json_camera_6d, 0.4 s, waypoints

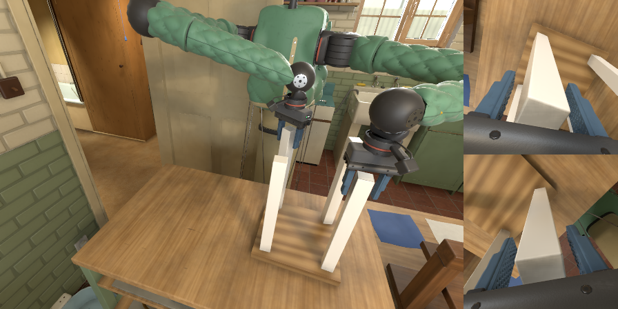R 191 -47 768, -3 85 53, -60 -44 67, 60. L 314 90 553, -3 85 53, -98 -13 15, 60. Camera 700, 3 -85 -53
{"right": {"position": [0.191, -0.047, 0.768], "rotation": [-0.801, 0.294, -0.522, -0.598, -0.441, 0.670], "gripper": 0.060}, "left": {"position": [0.314, 0.090, 0.553], "rotation": [-0.200, 0.512, -0.835, -0.979, -0.134, 0.153], "gripper": 0.060}}

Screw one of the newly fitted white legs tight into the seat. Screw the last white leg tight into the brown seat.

{"right": {"position": [0.191, -0.048, 0.767], "rotation": [-0.334, 0.494, -0.803, -0.942, -0.200, 0.269], "gripper": 0.060}, "left": {"position": [0.314, 0.089, 0.554], "rotation": [0.602, 0.438, -0.667, -0.798, 0.295, -0.526], "gripper": 0.060}}
